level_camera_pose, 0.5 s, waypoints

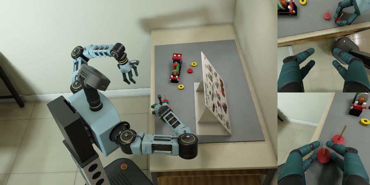R -47 1397 1186, -16 63 76, 98 -1 22, 14, tips 19 -17 129, 19 13 128, -19 25 131, -19 -24 131. L -194 1245 1301, 25 97 -6, -22 0 -98, 46, tips 19 31 131, 19 -31 131, -19 -32 131, -19 32 131. Base. Camera 2213, -9 72 68, 99 13 0
R488849546484563576598499522014t500500500i500500500m500500500r500500500 L451811575525597494478500402046t500500500i500500500m500500500r500500500 B500500500

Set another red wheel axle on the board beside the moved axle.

R488850546484563576598499522046t500485502i500518503m500507500r500492500 L451811575526596494477500403047
